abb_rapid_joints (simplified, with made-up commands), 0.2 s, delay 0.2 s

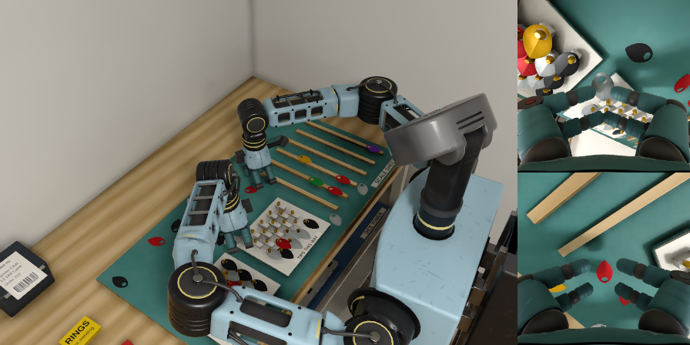R joints 88 42 -90 86 89 -91 -99, 528 -215 31, -2 -2 -100, -80 60 0, 28, tips 19 -22 109, 19 22 109, -19 22 109, -19 -22 109. L joints 97 18 -97 86 -72 82 16, 449 -5 58, -15 -13 -98, 64 -77 0, 16, tips 19 15 109, 19 -17 109, -19 -6 108, -19 7 108. Torso joints 638. Base. Camera 6 647 1023, 37 -62 -69, -87 -50 -2
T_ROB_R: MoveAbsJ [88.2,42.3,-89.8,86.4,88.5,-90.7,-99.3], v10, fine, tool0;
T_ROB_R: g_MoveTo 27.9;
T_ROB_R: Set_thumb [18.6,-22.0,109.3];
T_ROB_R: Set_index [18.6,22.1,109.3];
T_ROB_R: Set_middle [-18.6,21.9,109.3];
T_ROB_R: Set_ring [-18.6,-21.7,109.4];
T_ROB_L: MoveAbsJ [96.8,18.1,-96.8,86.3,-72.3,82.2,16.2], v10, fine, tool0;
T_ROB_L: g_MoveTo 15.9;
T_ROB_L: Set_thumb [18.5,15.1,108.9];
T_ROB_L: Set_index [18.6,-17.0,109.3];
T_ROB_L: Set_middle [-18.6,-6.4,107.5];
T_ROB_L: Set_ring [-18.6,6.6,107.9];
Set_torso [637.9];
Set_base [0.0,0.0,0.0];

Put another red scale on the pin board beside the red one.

T_ROB_R: g_MoveTo 27.5;
T_ROB_R: Set_thumb [18.6,-21.6,109.4];
T_ROB_R: Set_index [18.6,21.5,109.4];
T_ROB_R: Set_middle [-18.6,21.8,109.2];
T_ROB_R: Set_ring [-18.6,-22.6,109.3];
T_ROB_L: MoveAbsJ [95.5,10.1,-94.9,91.0,-72.8,88.1,-9.3], v200, fine, tool0;
T_ROB_L: g_MoveTo 1.3;
T_ROB_L: Set_thumb [18.5,12.6,107.7];
T_ROB_L: Set_index [18.6,-12.8,106.7];
T_ROB_L: Set_middle [-18.6,-4.6,106.0];
T_ROB_L: Set_ring [-18.6,5.4,107.0];
Set_base [-0.2,0.3,0.0];
